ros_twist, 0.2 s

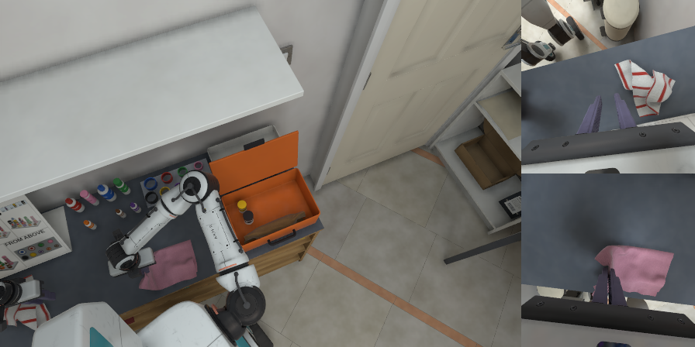R 383 -44 66, 2 5 -100, -35 -94 -6, 4. L 504 244 102, 0 0 -100, 39 92 0, 30. Base. Camera -14 -242 1281, 31 -26 -91, -65 -76 -1

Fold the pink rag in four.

right_twist: {linear: {x: -0.029, y: -0.074, z: 0.039}, angular: {x: 0.30, y: -0.11, z: -0.03}}
right_gripper: {position: 0.003}
left_twist: {linear: {x: 0.000, y: 0.000, z: 0.000}, angular: {x: 0.00, y: 0.00, z: 0.00}}
left_gripper: {position: 0.030}
cmd_vel: {linear: {x: 0.000, y: 0.000}, angular: {z: 0.00}}
